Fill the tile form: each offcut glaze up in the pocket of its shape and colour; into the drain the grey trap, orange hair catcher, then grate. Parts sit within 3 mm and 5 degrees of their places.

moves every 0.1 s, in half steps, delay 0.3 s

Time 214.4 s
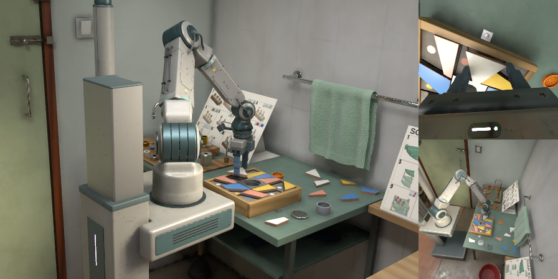C517 R535666683500600500542500591068e482545654

hold
hold
hold
R500500500500500500510
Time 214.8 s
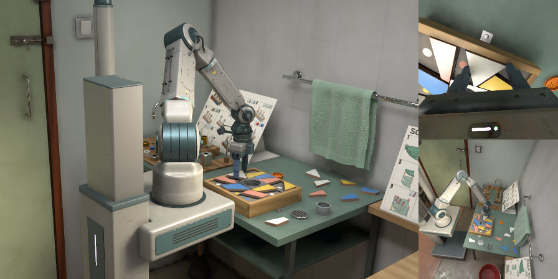C517 R535669683500600500542500591068e482546655

R500500500500500500506
hold
hold
R501494499
R501484499
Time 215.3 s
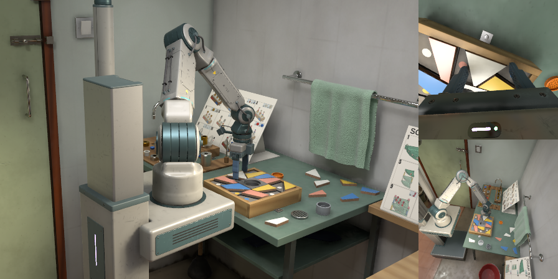C517 R535669684500600500542500591074e482546655

R516476506500492497500
R542476519497480492500
R575482533494466483460e508524521
R600486545493454478460e518536527
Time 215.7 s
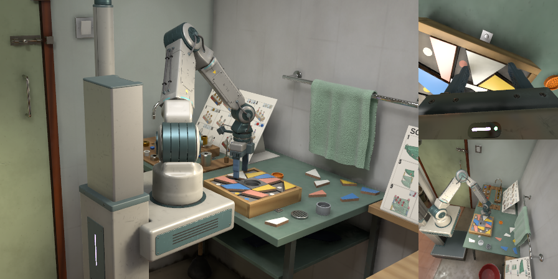C517 R536667683501600500542500591074e482545654

R611488550494446473460
R616492551497444473466
R617502553500444473500
R617516553504444471500
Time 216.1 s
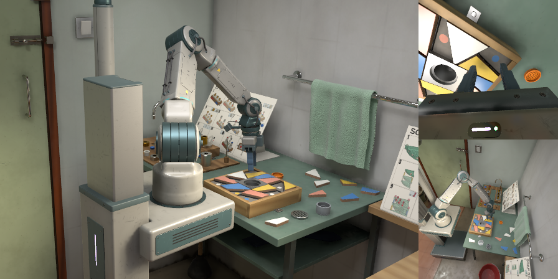C517 R549663690511599498520500598034e484550658

R616526551507444471500
R614528553509446473500
R610532549512448475500
R601532546513450480500
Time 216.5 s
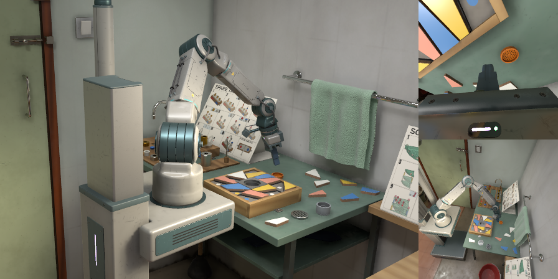C517 R577665703532594508474500597000e501557661

R590528544512462484500
R574522546
R553518540
R534512531
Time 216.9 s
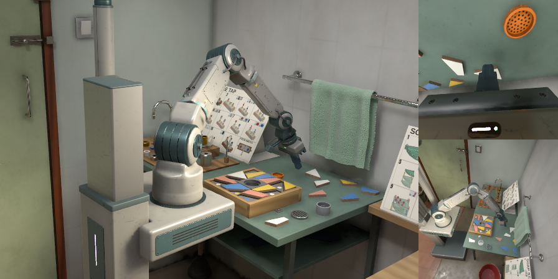C517 R597671712540588526444501583000e520562657

R521506516
R509502505
hold
hold
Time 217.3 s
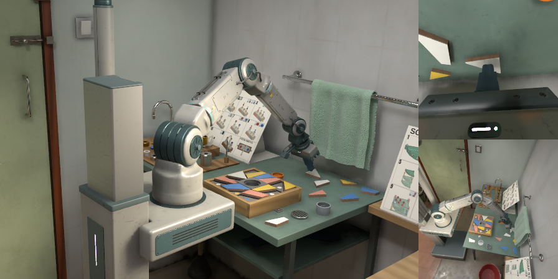C517 R610675721541586532438500578000e531573658

R504508504
R506514508
R505518507
R501514501
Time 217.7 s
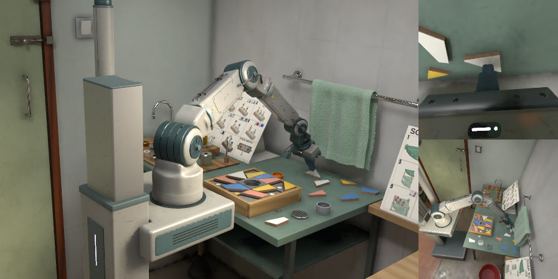C517 R611675721541585532438500578000e531574658

R490510491
R475506480
R462506471
R453506465
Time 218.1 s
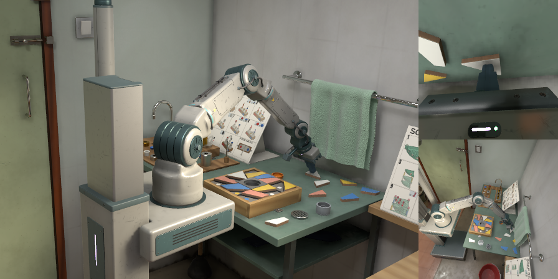C517 R611678722541585532438500578000e532577659

R449504461
R449504461
R457504467
R466502475
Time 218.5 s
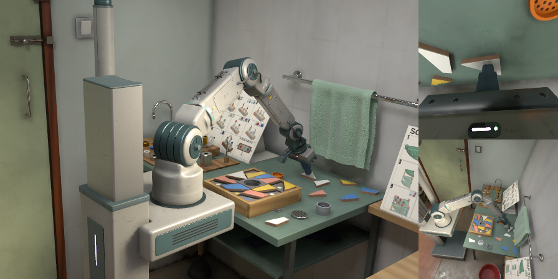C517 R604678716541585533438500578000e529567656

R480494487
R491484495497496503540
R497484500492482509540
R497492500485464516540e536498476
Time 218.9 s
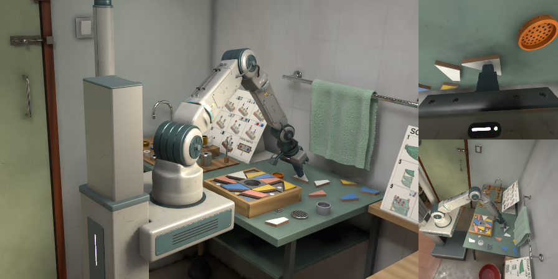C517 R597678710541585533438500578000e528562653

R500498500476448521533e544512478
R497498503469436523500
R496500502464430522500
R497500500463432517500
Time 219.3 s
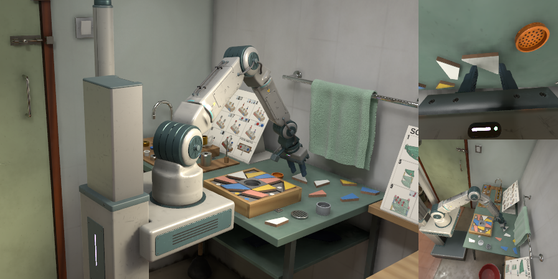C517 R595675710532589532428500570040e531560650

R497500500465440512500
R497500500469452507500
R496502499478466504500
R497504500486478501500
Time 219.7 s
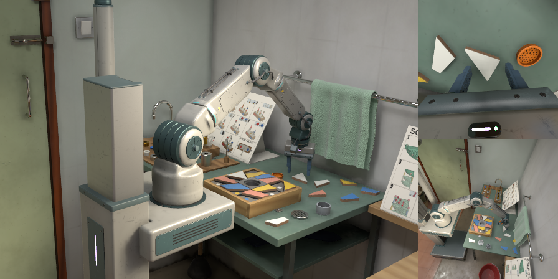C517 R595675710504599514402501522064e540571650

hold
hold
R500500500500500500500
hold
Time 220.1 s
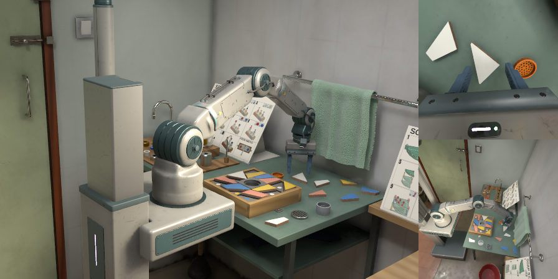C517 R594675710500600500400500499064e540577653

R500502500
R500512500
R503520500
R504522501
R501516501
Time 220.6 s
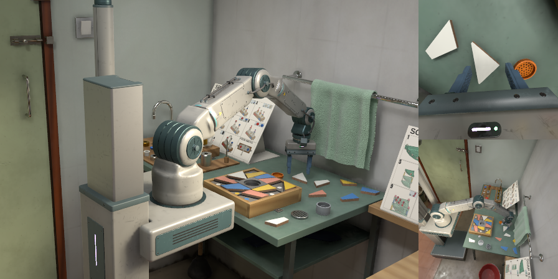C517 R594676710500600500400500499064e541578653

R500508500
R500504500500500500497
hold
R500500500500500500497
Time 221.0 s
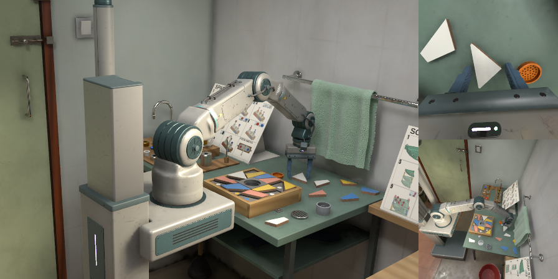C517 R595680710500600500400500499064e541580654

hold
R500500500500500500497
hold
R500500500500500500497
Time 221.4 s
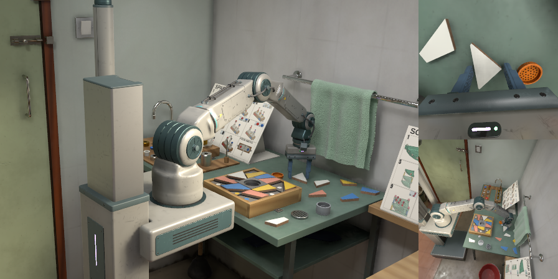C517 R595680710500600500400500499058e541581654

hold
R500498500500500500497
hold
R500500500500500500497
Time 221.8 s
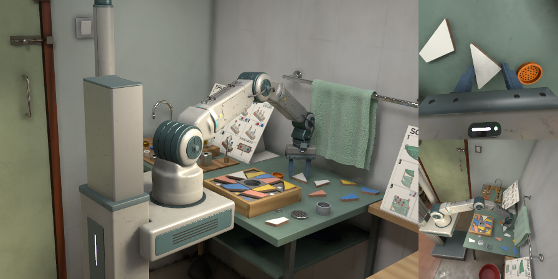C517 R595680710500600500400500499051e541581654

hold
R501498499
R501486499
R497472494
R485464475
R469460450500502500500
R455452424500504500500
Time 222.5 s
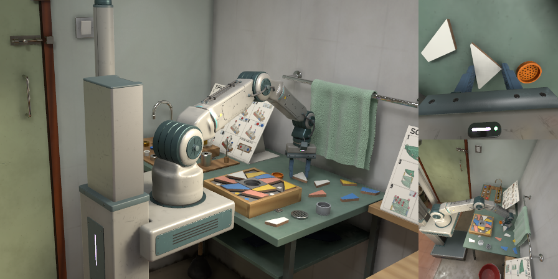C517 R594677710500600500400500499050e541579653

R443444408500506500500e455386457
R440444399500506500500
R437452397499506501500
R435470393499506501500
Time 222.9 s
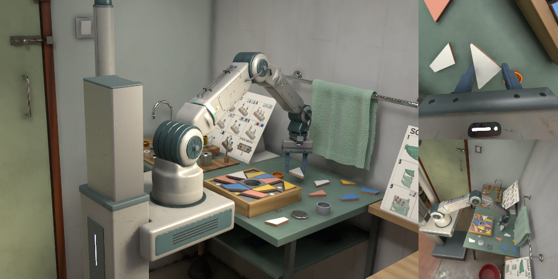C517 R586668695500600500400500501050e534558646

R435490393499506501500
R442502406499506501500
R454508423
R471514449
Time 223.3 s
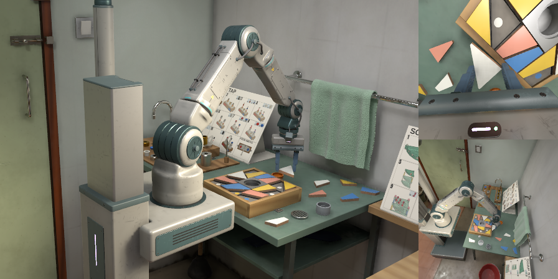C517 R573661673500600500400500506050e526539633

R485518472500502500500
R494512492
R497504497
hold
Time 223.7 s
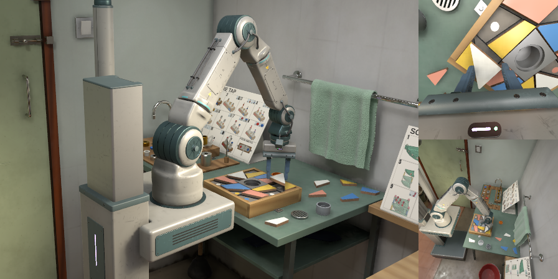C517 R566663661500600500400500508050e524535629

hold
R501506501
R500512500
R500512500
R500510500
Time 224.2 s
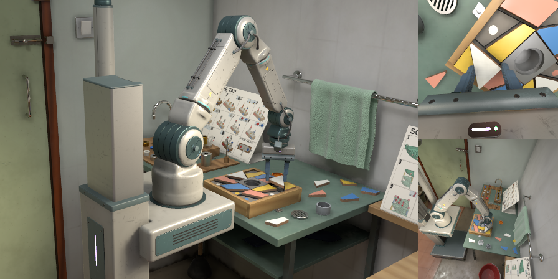C517 R566665661500600500400500508050e524535629

R500508500
R500506500
hold
hold
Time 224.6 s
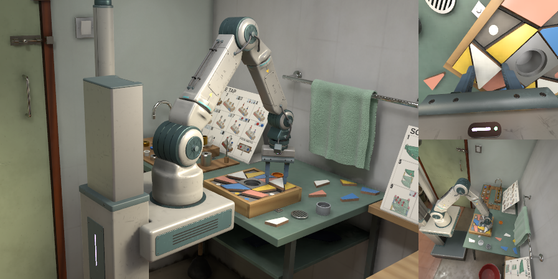C517 R566667661500600500400500508050e526537630

hold
R500500500500502500506
hold
hold
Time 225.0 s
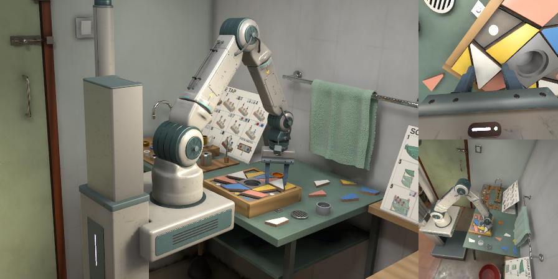C517 R566668661500600500400500508050e526537630

hold
R500492500
R500482500
R517478502500496500500
R546484509500490500500
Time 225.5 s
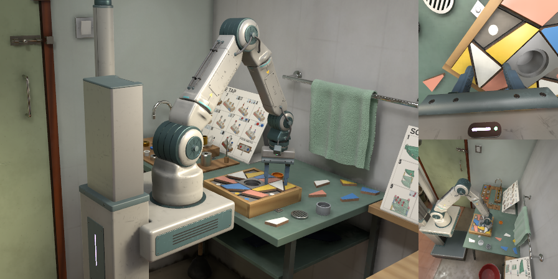C517 R566668661500600500400500509056e526537630

R577492516499484501523
R604494522500478500500e550538510
R617502523500476500500e560550511
R617514523500476500500
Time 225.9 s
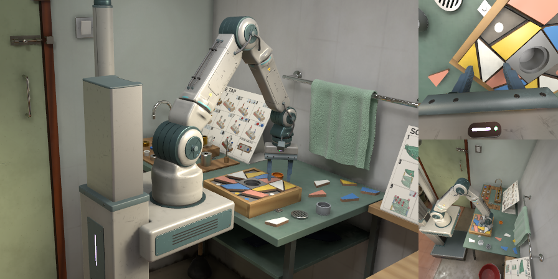C517 R570664662500600500400500506056e527537629

R600532521500478500500
R576548515501484499500
R547550511501490499500
R524540506
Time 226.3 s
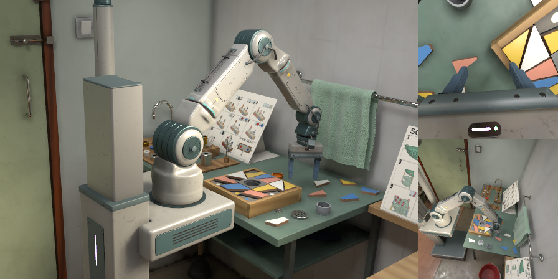C517 R593665667499600500401499489079e539547631

R509524502500498497500
R501512501
hold
hold
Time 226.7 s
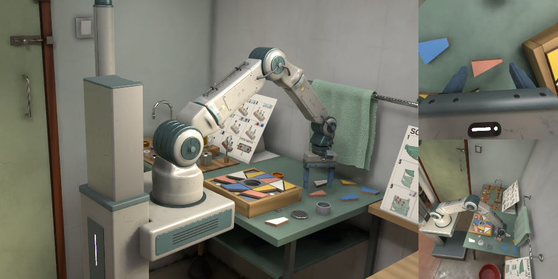C517 R605674669499600500402499481079e549559633

hold
R499508499500502500500
R500518497
R500522497
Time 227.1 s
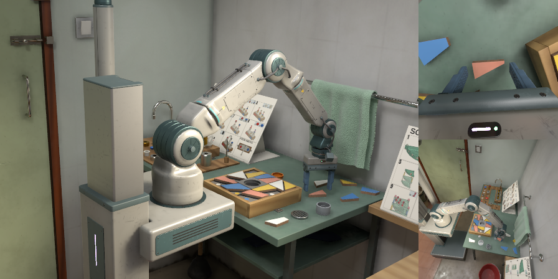C517 R605675670500600500402500480079e549560633

R500516500
R500510500
R500504500500502500497
hold
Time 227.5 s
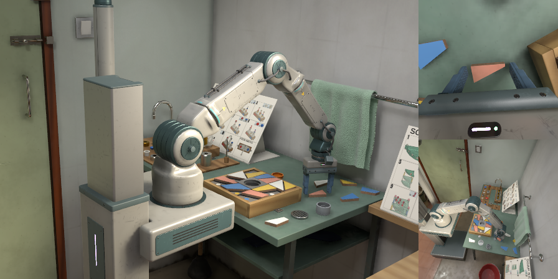C517 R605679669500600500402500481079e550561634

R500500500500500500497
hold
R500500500500500500497
hold
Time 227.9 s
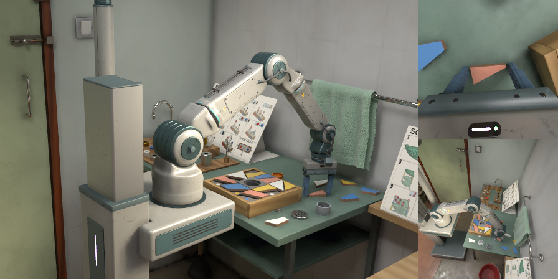C517 R605680669500600500402500481073e550562634

R500498500500500500497
hold
R500500500500500500497
hold
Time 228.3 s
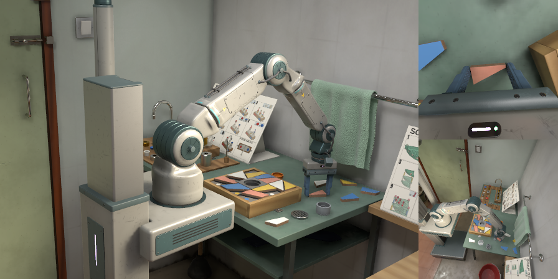C517 R605680669500600500402500481067e550562634

R500498500500500500497
R500486500
R497472500
R480458501500508500500
R458446502500518500500
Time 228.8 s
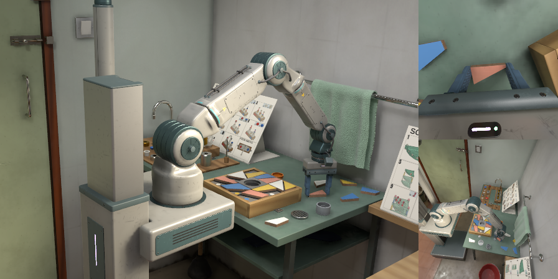C517 R605679669500600500402500481066e550562634

R434432505500526500500
R414428505500534500500
R395446505500542500500
R384470505500546500500
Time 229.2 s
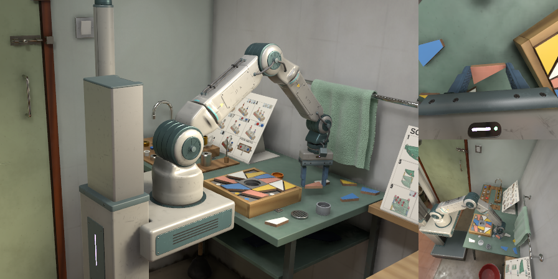C517 R599670670500600500401500490066e545555633

R379488506500548503500
R377494507500550503500
R379498506500550500500
R377500507500548500500
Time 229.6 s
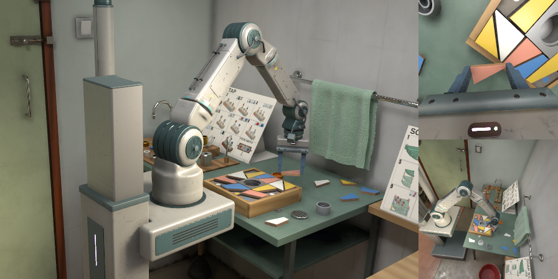C517 R576660671501600500402501521066e529540633

R377506507500548500500
R381510506499548501500
R395510505499542501500e430490512
R417510503500534500500
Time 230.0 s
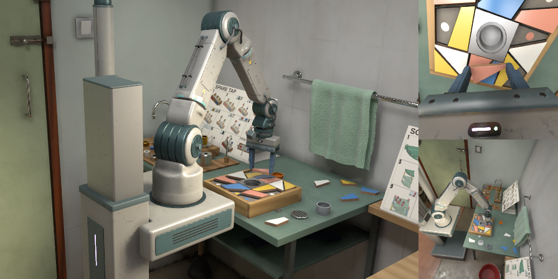C517 R547660672500600500419500558066e508532635

R446516503500522500500
R473518500501512501500
R492514500
hold
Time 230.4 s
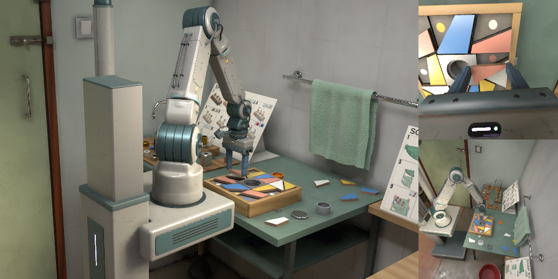C517 R530662672501600500435501576066e497531636

R500500500
hold
R500500500
R500504500
R500510500
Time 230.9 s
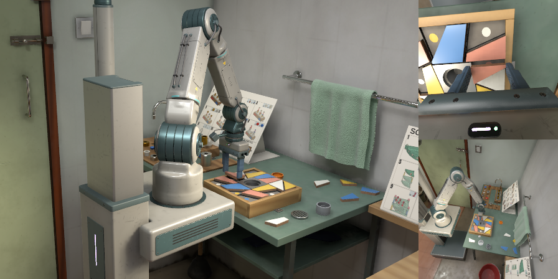C517 R527665672500600500437500578066e497531638

R500512500
R500510500
R499508499
R500506500
hold
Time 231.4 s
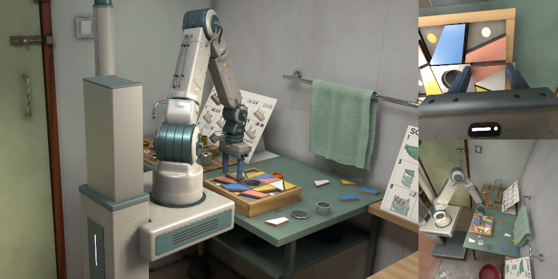C517 R527667672500600500437500578066e497533639

hold
hold
R500500500500502500506
hold
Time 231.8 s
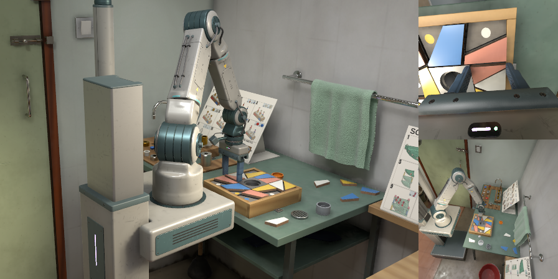C517 R527668672500600500437500578066e498533640

hold
hold
R500492500
R500482500
R516478504
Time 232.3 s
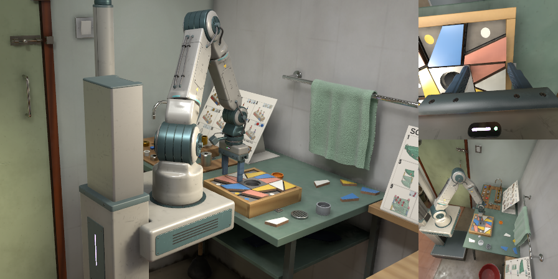C517 R527668672500600500438500578072e498533640

R546484512
R583490522500500500478
R609490529
R622490532
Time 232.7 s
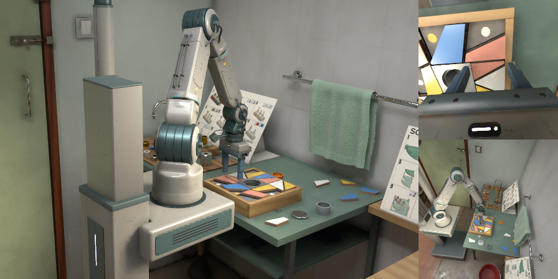C517 R528665673500600500438500578072e497532638

R626492534
R626498534
R623504534
R623512534e565566529
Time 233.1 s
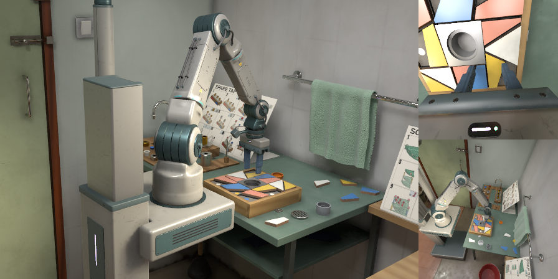C517 R549662679500600500438500578050e507537641

R622522532
R621530534
R621534534
R610534530
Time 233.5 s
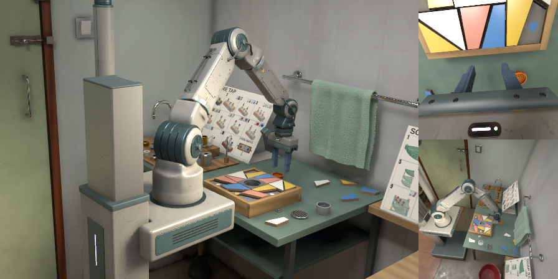C517 R576663686499600500438500578050e522548647

R593532525
R568528521
R539526514
R516520506
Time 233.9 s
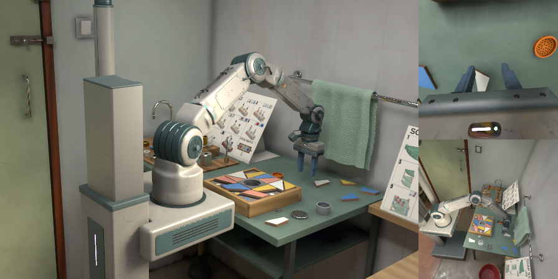C517 R601670693499600500438500578050e538568650

R504510501
hold
hold
hold
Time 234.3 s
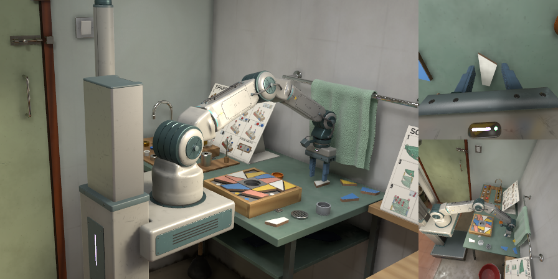C517 R611675696500600500438500578050e545581650

hold
R501508501
R501518501500502500500
R501522501
R500516500
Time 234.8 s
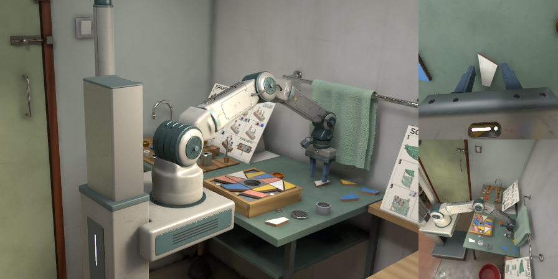C517 R611676696500600500438500578050e545581650

R499510499
R500504500500500500496
hold
R500500500500500500496
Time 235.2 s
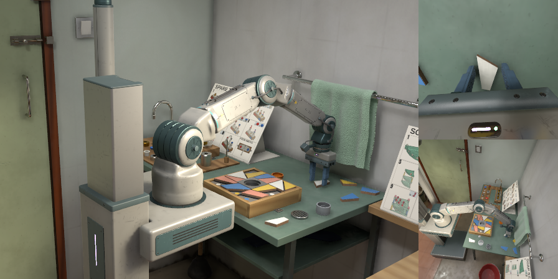C517 R611680696500600500439500579050e546584651

R500500500500502500496
R500500500500500500496
R500500500500500500496
R500500500500500500496
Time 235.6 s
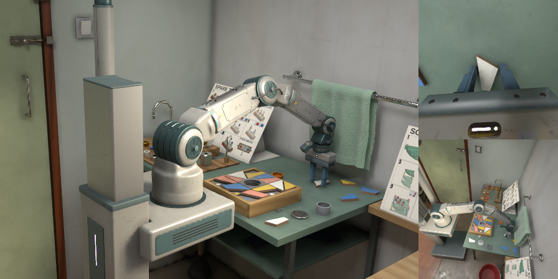C517 R611680697500600500439500579042e546584651

R500498500500500500496
hold
R500498500500500500496
R500498500
R500486500
R494474497500498500500
